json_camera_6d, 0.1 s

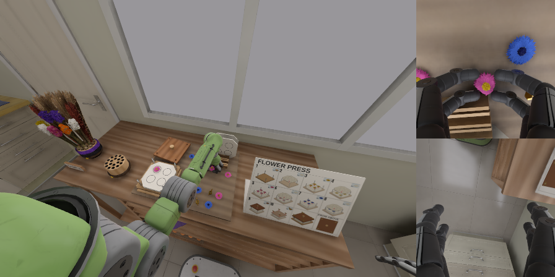R 586 450 406, 0 72 70, 3 -70 71, 126, tips 18 -74 147, 18 74 147, -18 74 147, -18 -74 147. L 24 192 869, 0 71 70, -93 -27 27, 19, tips 18 19 130, 18 -16 130, -18 -16 130, -18 16 130. Base. Camera 759, 0 -72 -70
{"right": {"position": [0.586, 0.450, 0.406], "rotation": [-0.999, -0.023, 0.024, 0.033, -0.699, 0.715], "gripper": 0.126, "thumb": [0.018, -0.074, 0.147], "index": [0.018, 0.074, 0.147], "middle": [-0.018, 0.074, 0.147], "ring": [-0.018, -0.074, 0.147]}, "left": {"position": [0.024, 0.192, 0.869], "rotation": [-0.379, 0.650, -0.659, -0.925, -0.266, 0.271], "gripper": 0.019, "thumb": [0.018, 0.019, 0.130], "index": [0.018, -0.016, 0.130], "middle": [-0.018, -0.016, 0.130], "ring": [-0.018, 0.016, 0.130]}, "base": [0.000, 0.000, 0.000]}

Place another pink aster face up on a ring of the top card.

{"right": {"position": [0.586, 0.450, 0.406], "rotation": [-0.999, -0.022, 0.025, 0.033, -0.698, 0.715], "gripper": 0.126, "thumb": [0.018, -0.074, 0.147], "index": [0.018, 0.074, 0.147], "middle": [-0.018, 0.074, 0.147], "ring": [-0.018, -0.074, 0.147]}, "left": {"position": [0.013, 0.183, 0.858], "rotation": [-0.371, 0.651, -0.662, -0.929, -0.260, 0.264], "gripper": 0.017, "thumb": [0.018, 0.018, 0.130], "index": [0.018, -0.015, 0.129], "middle": [-0.018, -0.015, 0.129], "ring": [-0.018, 0.015, 0.130]}, "base": [0.000, 0.000, 0.000]}
